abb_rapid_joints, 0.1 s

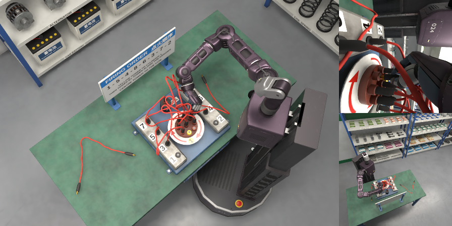R joints 75 47 -94 109 140 -64 -141, 342 -16 141, 3 73 -68, -97 18 15, 0, tips 8 30 104, 14 49 105, 6 38 53, -8 36 47, -18 36 43. Torso joints 662. Base. Camera 252 637 1744, 11 -36 -93, -95 -32 1
MoveAbsJ [75.3,46.9,-93.7,108.6,140.2,-63.7,-141.5], vmax, fine, tool0;
g_MoveTo 0.4;
Set_thumb [7.6,30.4,103.8];
Set_index [14.0,48.9,105.0];
Set_middle [5.6,38.0,52.6];
Set_ring [-8.1,35.7,47.4];
Set_little [-17.9,35.6,42.8];
Set_torso [661.7];
Set_base [0.0,0.0,0.0];

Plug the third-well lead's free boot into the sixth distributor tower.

MoveAbsJ [75.1,46.5,-93.8,108.3,140.0,-63.6,-141.5], vmax, fine, tool0;
g_MoveTo 0.0;
Set_thumb [14.7,52.1,95.0];
Set_index [17.2,28.1,95.1];
Set_middle [5.6,37.6,52.8];
Set_ring [-8.1,35.8,47.2];
Set_little [-17.7,35.6,43.0];
